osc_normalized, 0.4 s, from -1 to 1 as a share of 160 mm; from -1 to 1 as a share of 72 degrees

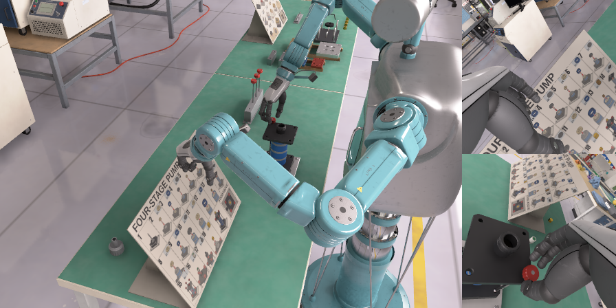R 418 -98 997, -1 0 -100, 53 85 0, 30, tips 15 24 124, 24 70 126, 6 69 125. L 506 386 1108, -5 -13 -99, -94 34 0, 44, tips 15 -6 124, 15 -87 125, 6 -44 74. Base. Camera 191 1106 1783, 24 -75 -62, -95 -30 0

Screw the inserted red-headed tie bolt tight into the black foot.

[0.014, -0.001, 0.000, -0.003, -0.007, 0.200, 0.36, 0.000, 0.000, 0.000, 0.000, 0.000, 0.000, 0.000, 0.000, 0.000, 0.000, 0.000, 0.000, 0.000, 0.000, 0.000, 0.08, 0.000, 0.000, 0.000, 0.000, 0.000, 0.000, 0.000, 0.000, 0.000, 0.000, 0.000, 0.000]
